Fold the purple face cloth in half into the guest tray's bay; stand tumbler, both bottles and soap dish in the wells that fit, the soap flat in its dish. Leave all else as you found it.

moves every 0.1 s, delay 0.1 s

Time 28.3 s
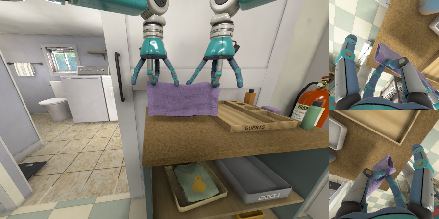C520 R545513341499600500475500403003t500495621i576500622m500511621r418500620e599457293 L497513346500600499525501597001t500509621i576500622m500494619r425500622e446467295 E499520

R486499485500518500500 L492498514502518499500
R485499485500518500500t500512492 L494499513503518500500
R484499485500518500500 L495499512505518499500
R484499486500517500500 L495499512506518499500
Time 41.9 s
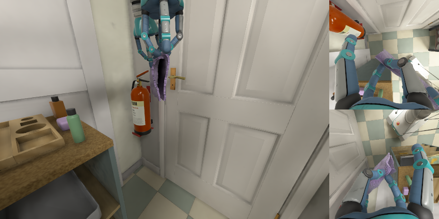C520 R504494321500600500400500492002t500495621i576500622m500511621r417500619e572440287 L493493367513594533599484505001t500509622i575500622m500495619r425500622e444458295 E499520

B520489611
B521493609
B521497603
B521500595
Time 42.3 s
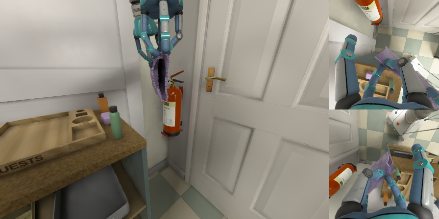C520 R504494321500600500400500492002t500495621i576500622m500510621r417500619e572440287 L493493367513594533599484505001t500509621i575500622m500495619r425500622e444458295 E499520

B521504586
B521507575
L500499500 B520510563
B518512550
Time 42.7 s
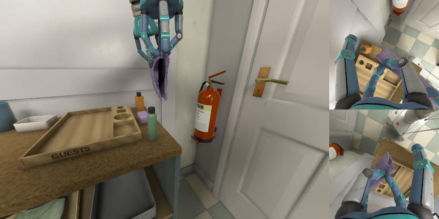C520 R504494321500600500400500492002t500495621i576500622m500510621r417500619e571440287 L493493367513594533599484505001t500509621i575500622m500495620r425500622e444458295 E499520

R501498500 B517515538
L502498499 B515517527
B512519521
B509521516
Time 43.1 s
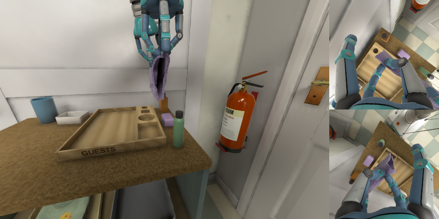C520 R504494321500600500400500492002t500495621i576500622m500510621r417500619e571440288 L493493367513594533599484505001t500509621i575500622m500495620r425500622e443458294 E499520

L500498498 B507522509
R501498497 B504524502
B501525496
R501498498500501500500 B499525496
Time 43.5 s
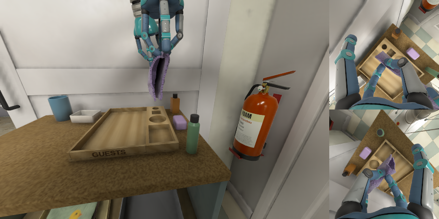C520 R504494321500600500400500492002t500495621i576500622m500510621r417500619e570440290 L493494367513594533599484505001t500509621i575500622m500495620r425500622e442458293 E499520

hold
hold
hold
hold
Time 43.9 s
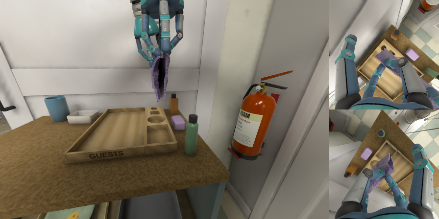C520 R504494321501600500400501493002t500495621i576500622m500510621r417500619e569440290 L493494367513594533599484505001t500509621i575500622m500495620r425500622e442458293 E499520

hold
hold
L501499500
hold
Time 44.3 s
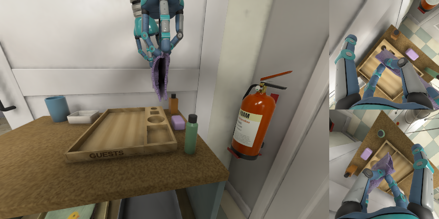C520 R504494321500600500400500493002t500495621i576500622m500510621r417500619e569440290 L493494367513594533599484505001t500509621i575500622m500495620r425500622e442458293 E499520

hold
hold
B500500500
hold
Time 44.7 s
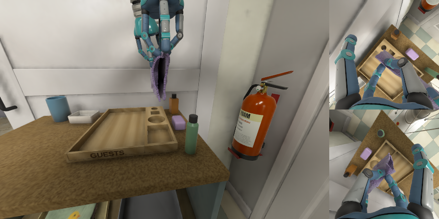C520 R504494321500600500400500493002t500495621i576500622m500510621r417500619e570440290 L494493367513594533599484505001t500509621i575500622m500495620r425500622e443458294 E499520

hold
L499498497
hold
L501499499
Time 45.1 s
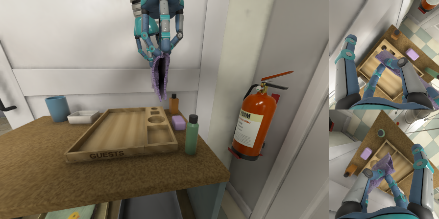C520 R504493321501600500400501493002t500495621i576500622m500510621r417500619e570440290 L493493367513594533599484505001t500509621i575500622m500495620r425500622e442458294 E499520

hold
hold
hold
hold
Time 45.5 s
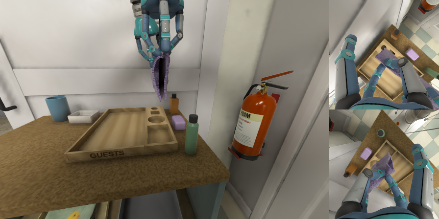C520 R504494321501600500400501493002t500495621i576500622m500510621r417500619e570440290 L494494367513594533599484505001t500509621i575500622m500495620r425500622e443458294 E499520

hold
hold
hold
hold
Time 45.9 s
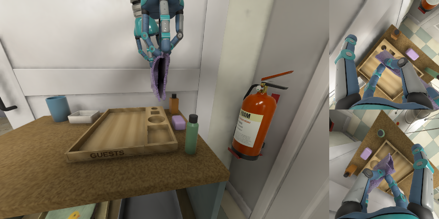C520 R504494321501600500400500493002t500495621i576500622m500510621r417500619e569440290 L493494367513594533599484505001t500509621i575500622m500495620r425500622e443458294 E499520

L500498499
hold
hold
hold
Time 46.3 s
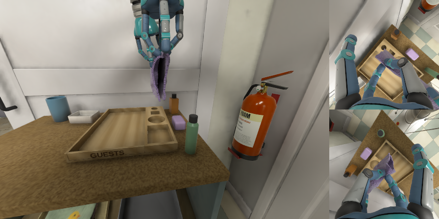C520 R504494321501600500400500493002t500495621i576500622m500510621r417500619e569440290 L493494367513594533599484505001t500509621i575500622m500495620r425500622e443458294 E499520

hold
hold
hold
hold
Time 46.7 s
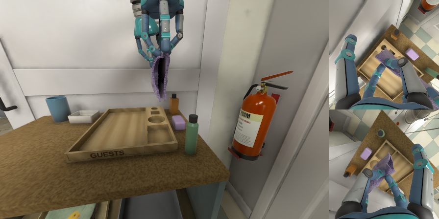C520 R504494321501600500400500493002t500495621i576500622m500510621r417500619e569440290 L493493367513594533599484505001t500509621i575500622m500495620r425500622e443458294 E499520

hold
hold
hold
hold
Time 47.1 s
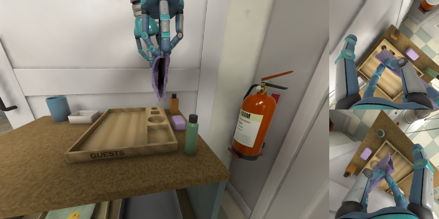C520 R504494321501600500400500493002t500495621i576500622m500510621r417500619e569440290 L493493367513594533599484505001t500509621i575500622m500495620r425500622e443458294 E499520

hold
hold
hold
hold
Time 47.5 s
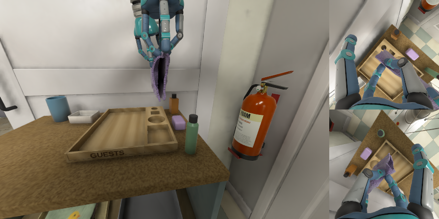C520 R504494321500600500400500493002t500495621i576500622m500510621r417500619e569440290 L493493367513594533599484505001t500509621i575500622m500495620r425500622e443458294 E499520

hold
hold
hold
R500509500 L501509501499501498500
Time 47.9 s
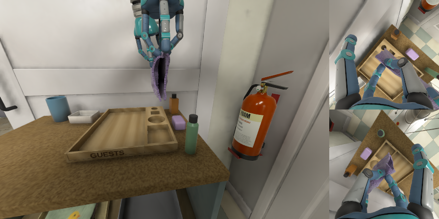C520 R504494321500600500400500493002t500495621i576500622m500510621r417500619e569440290 L493493367513594533599484505001t500509621i575500622m500495620r425500622e443458294 E499520

R500521502500501500500 L502521503498502495500
R500532504500502500500 L504533505497503493500
R500538505500502500500 L504539506497504492500
R499540503500502501500 L502540505497504492500
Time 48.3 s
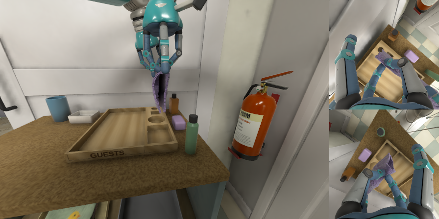C520 R504504322501600500400501495002t500495621i576500622m500510621r417500619e570444292 L495504369521593529597477502001t500509622i575500622m500495619r425500622e442463295 E499520

R496538502500502502500 L499537504497503493500
R490530500500501503500 L492529502497502497500
R483522498500501504500 L485522499497501500500
R479517496500500505500 L479516497496501503500
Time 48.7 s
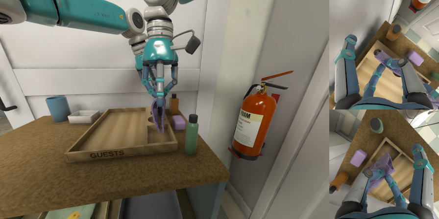C520 R501519323497600499400497497002t500495621i576500622m500510621r417500619e568452295 L493519371529593523595470500001t500509622i575500622m500495619r425500622e441474296 E499520

R476514495500500505500 L476514495496500504500
R476511496499500506500 L476511495496500504500
R475510495499500506500 L474510495496500505500
R474510495499500506500 L474509496496500505500
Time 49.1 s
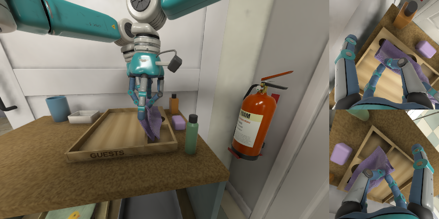C520 R491526322489599498401489498002t500495621i576500622m500510621r417500619e563458296 L483526369524595518597475501001t500509622i575500622m500495619r425500622e435477296 E499520

R474510495500500506500 L474509496496500505500
R474510495500500507500 L475509495496500505500
R475511495499500507500 L475510495496500505500
R476512495499499506500 L475511495496500505500
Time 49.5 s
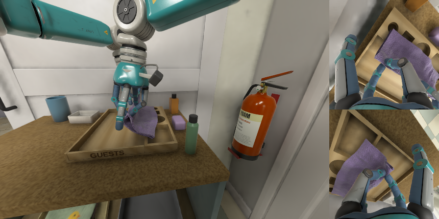C520 R480531320480598497402480498002t500495621i576500622m500510621r417500619e557463296 L472531367517598512598483502001t500509622i575500622m500495620r425500622e431478296 E499520

R476513495500500505500 L476513496496500505500
R477515495500500505500 L477514496496500504500
R479516496499500505500 L479516496496500504500
R479517496499500506500 L479517496497500504500
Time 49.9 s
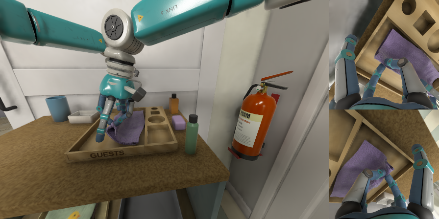C520 R469537318473596496404473498002t500495621i576500622m500511621r417500619e550470295 L461537366510599506599489503001t500509622i575500622m500495620r425500622e428480295 E499520

R480517496500500505500 L480517496497500504500
R482516496500500504500 L482515496497500504500
R485513496500500504500 L486512497498500503500
R492507498 L492506498
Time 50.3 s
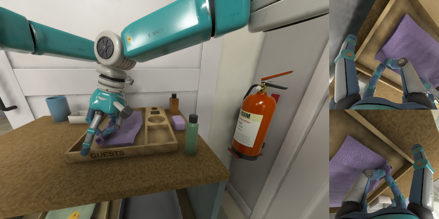C520 R461545317467594495406466499002t500496621i576500622m500511621r417500619e544477293 L453545364505600501600495503001t500509621i575500622m500495620r425500622e428484295 E499520

R497501499
L500499499
hold
hold
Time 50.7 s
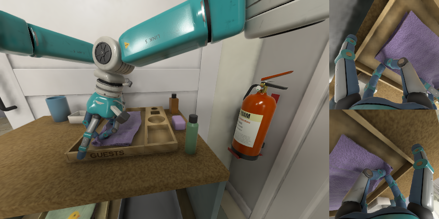C520 R459546317465594495406465498002t500496621i576500622m500511621r417500619e543479292 L452546364504600501600496503001t500509621i575500622m500495620r425500622e427485295 E499520

hold
hold
L500498499
R500498500
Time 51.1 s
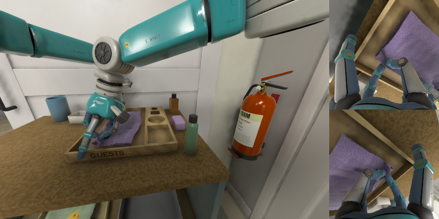C520 R459546317465594495406465498002t500496621i576500622m500511621r417500619e543479292 L452546364504600501600496503001t500509621i575500622m500495620r425500622e427485295 E499520

hold
hold
hold
Rt500509494i501500499m500485491r497500498 Lt500490494i502500499m500513492r498500499
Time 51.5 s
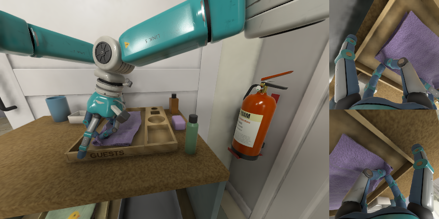C520 R460546317465594495406465498002t500496621i576500622m500511621r417500619e543479292 L452546364504600501600496503001t500509621i575500622m500495620r425500622e427485295 E499520

Rt500499499i509500495m500495497r496500497 Lt500499498i510500495m500501498r490500495
Rt500487502i515500491m500507501r492500494 Lt500509501i516500490m500488503r486500492
Rt500483502i515500491m500511502r487500490 Lt500512501i515500490m500484503r484500490
Rt500483502i511500493m500513503 Lt500512502i511500492m500482504r487500491
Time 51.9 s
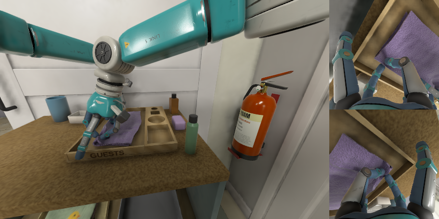C520 R459546317465594495406465498009t500489622i585500617m500512621r415500617e543479292 L452546364504600501600496503009t500513622i586500616m500491620r415500617e427485295 E499520

Rt500492501i507500495m500508502 Lt500507501i507500495m500490502
Ri506500495r497500497 Lt500502501r495500496
Rr498500498 Li503500497
R501494499r499500499 L499493499t500499500
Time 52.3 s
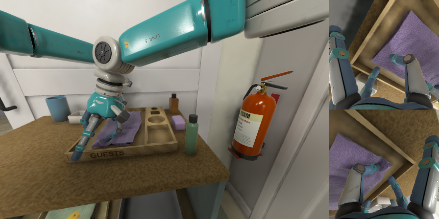C520 R459546317465594495406465498030t500478623i595500610m500522623r405500610e543479292 L452546364504600501600496503031t500522623i595500610m500478623r405500610e427485295 E499520

R503486499i501500499 L497484498r499500499
R505476500 L496475498
R505471500500500499500 L495469497i501500500
R506464499501500498500 L495462496i500500501
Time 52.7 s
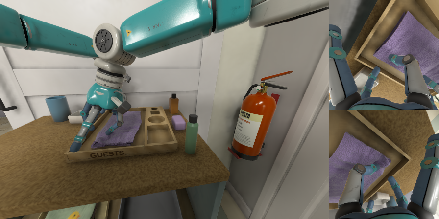C520 R461539317465594495406465498030t500478623i596500608m500522623r404500608e545476293 L450539364504600501600496503030t500522623i596500608m500478623r404500609e425482295 E499520

R508456499501500497500 L494456494499500501500i500500501
R514453499502500496500t500491500m500509500 L490453489t500509500m500492500
R521456499502500495500t500483500m500517500 L482456482500500502500t500517500m500483500
R525467499501500495500t500476500m500524500 L472467475t500524500m500476500
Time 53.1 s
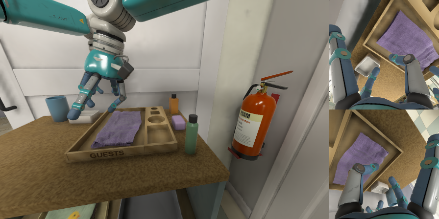C520 R466522317470595497405470498037t500474623i596500608m500525623r404500608e548464293 L446521361503600500600497503036t500525623i596500609m500475623r404500608e419472294 E499520

R525480498501500495500t500473500m500528500 L465479470t500527500i501500499m500472500
R525489499500500495500 L460490467t500520500m500478500
R526493499500500496500 L458494466
R527496498500500496500 L458497466499500501500
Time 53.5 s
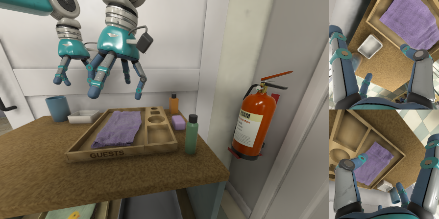C520 R477514317477597498403477497093t500446623i596500608m500552624r404500608e556455294 L431514348502600501600498503092t500554624i595500610m500447624r404500608e398467285 E499520

R529497498500500495500 L459497466
R529497499500500495500 L459497466
R529497499500500495500m500501500 L458497465
R529497498500500495500 L459497466
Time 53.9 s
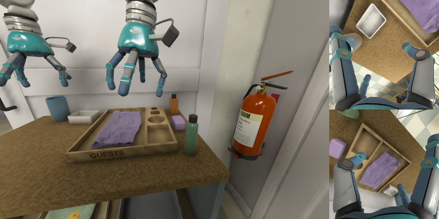C520 R489513317483599499402483497098t500444623i596500608m500555623r404500608e565452294 L413513334501600500600499503098t500556624i595500610m500444624r404500608e381466271 E499520

R529497498500500496500 L459497466
R529498499500500496500 L459497466
R530498499500501495500 L458498466499500501500
R529497498500500495500 L459497466
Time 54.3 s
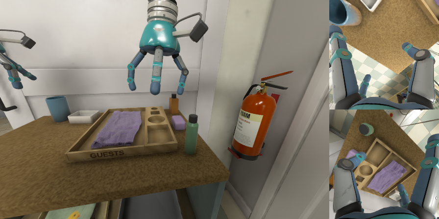C520 R502513317489599499401489497098t500444623i596500608m500556623r404500608e574449294 L395512319501600500600499503098t500556624i595500610m500444624r404500608e369463254 E499520

R528497498501500495500 L460497466
R528497499500500495500 L460497467
R527497499500500496500 L461497468
R523498499500500497500 L467497473
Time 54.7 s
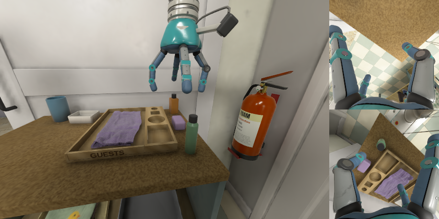C520 R514512317496600499400496497098t500444623i596500608m500556623r404500608e582446293 L378512306500600500600500503098t500556624i595500610m500444624r404500608e363460236 E499520

R517498499500500497500 L476498480
R510498499 L486499489
L494499495
hold
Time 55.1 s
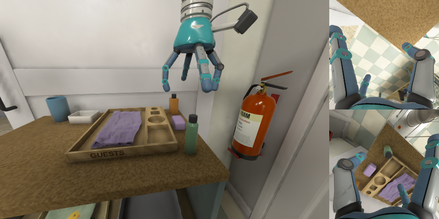C520 R521512317500600499400500497098t500444623i596500608m500556623r404500608e587445292 L368511298500600500600500503098t500556624i595500610m500444624r404500608e362456226 E499520

R500499499
hold
Lt500501500i501500499m500499500r501500501
Lt500505501i495500504m500495501r507500506
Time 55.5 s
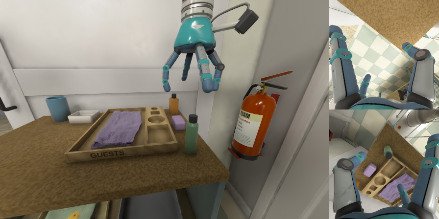C520 R521512317500600499400500497098t500444623i596500608m500556623r404500608e587445292 L368511298500600500600500503098t500556624i595500610m500444624r404500608e361456226 E499520

Lt500511500i487500509m500489500r515500510
Lt500512501i481500512m500486500r521500513
Lt500511499i483500509m500488499r518500510
Lt500507499i490500504
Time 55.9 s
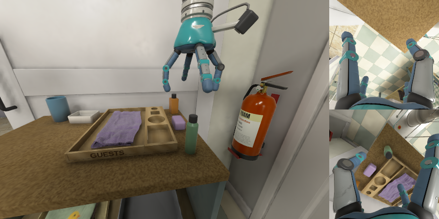C520 R521512317500600499400500497098t500444623i596500608m500556623r404500608e587445292 L368511298500600500600500503122t500567624i579500621m500432624r419500619e361456226 E499520

Li497500500
Li501500498
Li503500497
Li504500497 B496500498
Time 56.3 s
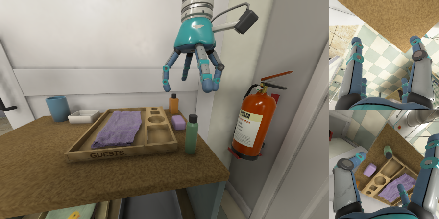C520 R521512317500600499400500497098t500444623i596500608m500556623r404500608e587445292 L368511298500600500600500503126t500573623i569500626m500427623r426500623e361456226 E499520

B484500493
B469500485
B457500481
B450500477
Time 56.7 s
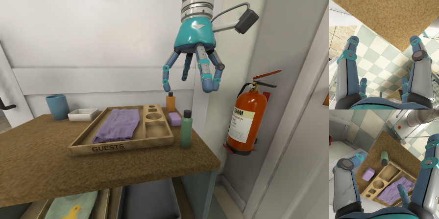C520 R521512316500600499400500497098t500444623i596500608m500556623r404500608e587445294 L368511298500600499600500503126t500573623i572500623m500427623r427500623e361456227 E499520

L500499500 B449499474
B456499476
B467498478
B483498484
